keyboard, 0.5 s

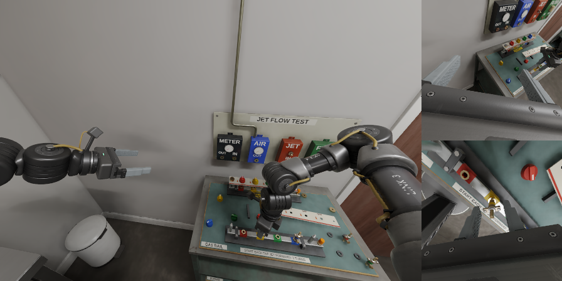R 210 616 279, 0 100 0, 62 0 78, 41. L -245 326 367, 65 49 58, 67 -1 -74, 110. Base. Camera 713, 0 55 84, 100 0 0

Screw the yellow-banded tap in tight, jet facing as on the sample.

R> f2 e2 x16
